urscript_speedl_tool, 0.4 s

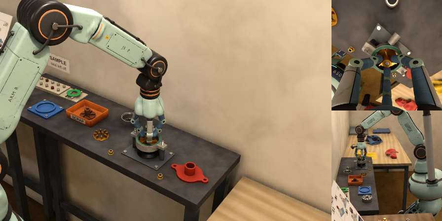R -14 780 1097, 0 100 0, 90 0 -43, 24, tips 0 -20 145, 17 10 145, -17 11 145. Base. Camera 855, 3 53 85, 100 -5 0

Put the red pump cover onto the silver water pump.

speedl(in_tool([-0.004, 0.017, -0.080, 0.01, -0.02, 0.12]), a=5)
rq_move(172)
set_thumb([0.000, -0.027, 0.002])
set_index([0.025, 0.013, 0.002])
set_middle([-0.024, 0.013, 0.002])
set_base([0.000, 0.000, 0.000])
